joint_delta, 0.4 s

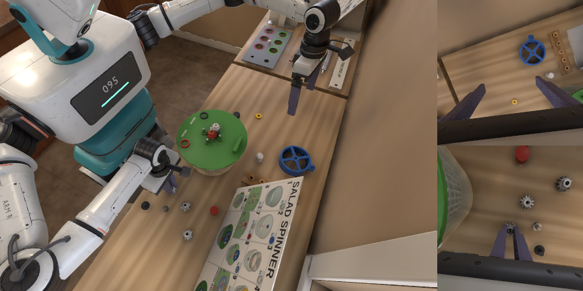R joints 89 30 -101 125 -98 81 -87, 315 -81 25, 0 0 -100, 5 -100 0, 16. L joints 113 47 -107 71 102 -88 15, 578 351 202, 14 -2 -99, -13 -99 0, 128. Torso joints 357. Base. Camera 594 -219 745, -26 44 -86, 87 49 -1

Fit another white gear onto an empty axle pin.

R558502565508596547497485 B500500500
